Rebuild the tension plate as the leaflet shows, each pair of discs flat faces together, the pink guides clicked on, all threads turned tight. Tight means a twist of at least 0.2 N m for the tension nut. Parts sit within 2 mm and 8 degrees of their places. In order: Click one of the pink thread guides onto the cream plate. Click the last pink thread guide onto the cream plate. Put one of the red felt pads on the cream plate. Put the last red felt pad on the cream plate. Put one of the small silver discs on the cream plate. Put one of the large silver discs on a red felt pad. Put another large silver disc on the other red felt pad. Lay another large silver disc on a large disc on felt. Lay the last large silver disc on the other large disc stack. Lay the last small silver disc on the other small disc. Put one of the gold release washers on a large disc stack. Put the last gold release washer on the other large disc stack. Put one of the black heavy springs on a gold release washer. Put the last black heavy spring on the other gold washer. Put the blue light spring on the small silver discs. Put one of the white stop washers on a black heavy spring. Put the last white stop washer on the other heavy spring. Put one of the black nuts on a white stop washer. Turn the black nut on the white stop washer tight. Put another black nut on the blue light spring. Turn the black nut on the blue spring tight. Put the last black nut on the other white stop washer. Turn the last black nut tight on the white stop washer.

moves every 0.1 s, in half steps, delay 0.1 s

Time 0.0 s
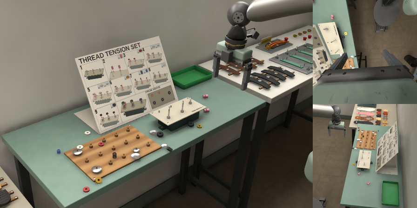C530 R563640532500600500565500424110e647559504

hold
B505500500
B518500500
B534500500
B545500500
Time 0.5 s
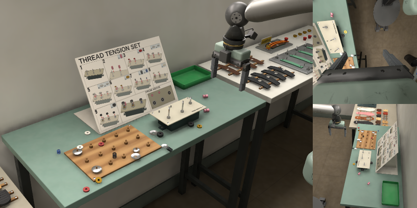C530 R560640529500600500565500424110e644559502

B549500500
B544500500
B532500500
B515500500
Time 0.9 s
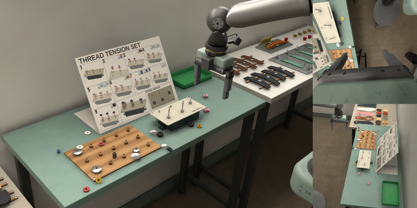C530 R543640514500600500565500424110e627559486

hold
hold
hold
hold
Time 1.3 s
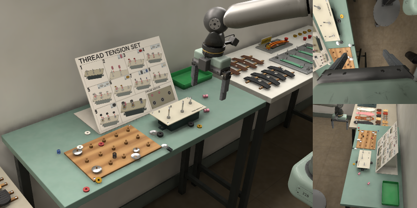C530 R543640514500600500565500424110e626559486

hold
R500506514500508500500
R500516534500518500500
R498526560500532500500
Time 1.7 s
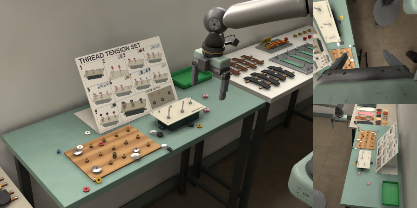C530 R543641516500600500562500421110e626559486

R496536578500544500500
R497540590500550500500
R498542594500552500500
R499542596500552500500
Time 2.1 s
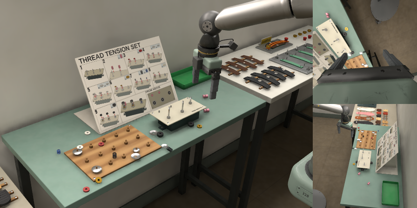C530 R542650537500600500527500404110e616563494

R498544594501552502500
R496544596501554502500
R498542594500554500500
R498542594502550499500
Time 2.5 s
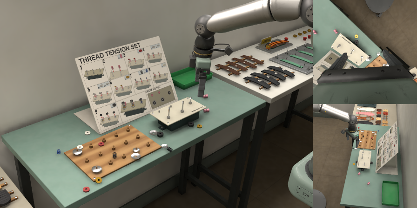C530 R542660558500600499486499401110e606569503

R499538586502546499500
R498530567501538502500
R499522547501526502500
R501512526500514500500
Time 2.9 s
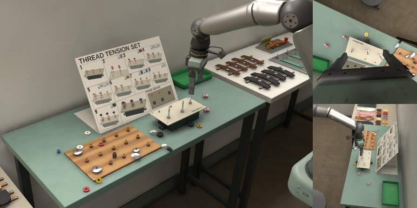C530 R542667573500600500459500409110e598575511

R499506513500508500500
R499502506
hold
hold
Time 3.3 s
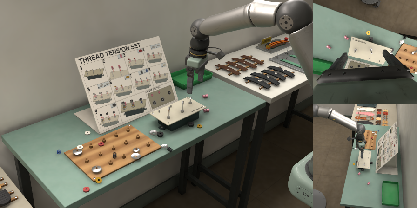C530 R542668575500600500455500411110e598576512

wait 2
R507510507500492500481
R514522517500482500462
R526538530500468500500
R536554541500454500480
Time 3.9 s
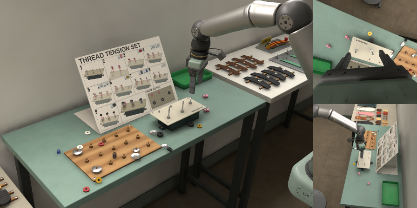C530 R544671578500600500464500407072e598577515

R545564547500448500500
R546566551500444500481
R543564548500446500500
R540558543500452500490
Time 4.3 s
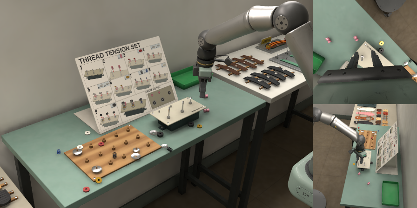C530 R553685588500600500504500400033e600582526

R529546531502464499500
R518536519502478499500
R507524507
R501516502501498502500
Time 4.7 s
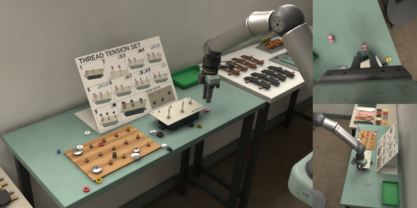C530 R559694594501600500526500404023e600585531

hold
R500502500
hold
hold
hold
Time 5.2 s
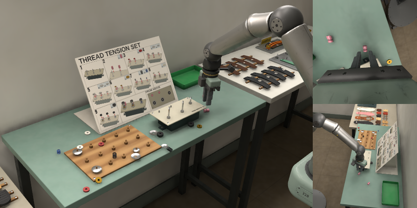C530 R559696594500600500527500404023e600586532

R500516500500498500500
R500536500
R500546500500498500500
R499544498500498500500
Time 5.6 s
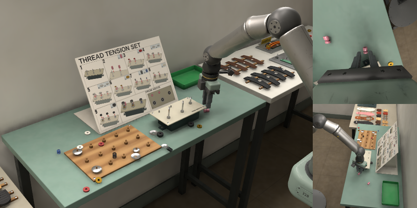C530 R559702594500600500529500404023e599589534

R499532498500498500500
R500526500
R500526503
R500526503500500500483
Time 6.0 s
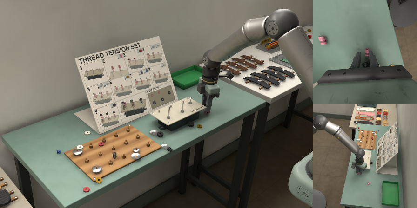C530 R559704593500600500530500404024e598590535

hold
hold
hold
hold
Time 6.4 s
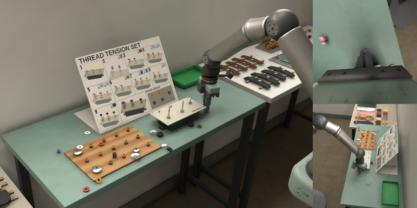C530 R559703594500600500530500404005e598590535

hold
R498502501
hold
hold
hold
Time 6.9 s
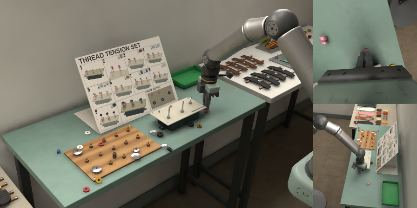C530 R559703594500600500530500404004e598590534

hold
hold
R500500500
hold
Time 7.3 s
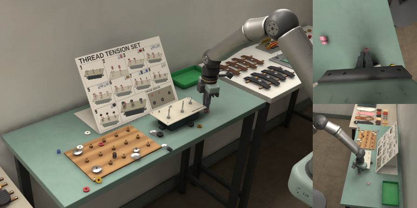C530 R559703594500600500530500404004e598589534

hold
hold
R500500500500500500519
hold
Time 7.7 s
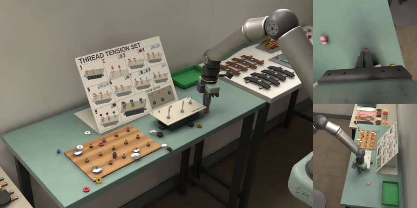C530 R559703594500600500530500404004e598589534

hold
hold
hold
R502496499
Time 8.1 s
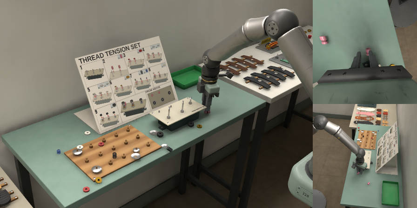C530 R559703594500600500530500404023e598589534

R502486499
R502470499
R500464500
R500472500
